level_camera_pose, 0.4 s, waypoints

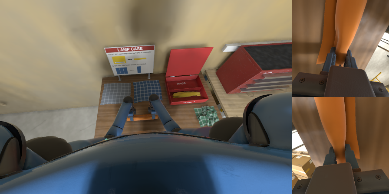R 69 887 252, 3 93 -37, -9 37 93, 24. L -128 887 233, 3 93 -37, 9 -37 -93, 24. Base. Head -6 63. Camera 919, 0 89 46, 100 0 0
R517722313503593463491537593024 L468722308503593463509463407024 B500500500 E500500

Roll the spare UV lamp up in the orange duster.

R517722313506580440492560580017 L468722308505580440508440421016
